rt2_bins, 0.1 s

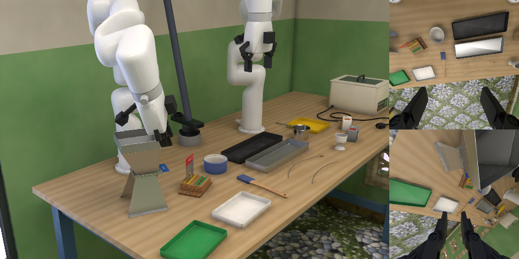R 481 -458 279, -18 42 -89, -70 58 42, 24. L 391 -2 394, 0 0 -100, 0 100 0, 89. Camera 1336 -1039 651, -74 59 -33, 63 78 -2

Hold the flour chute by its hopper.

0 130 140 115 133 140 158 185 128 128 128 128 128 128 0
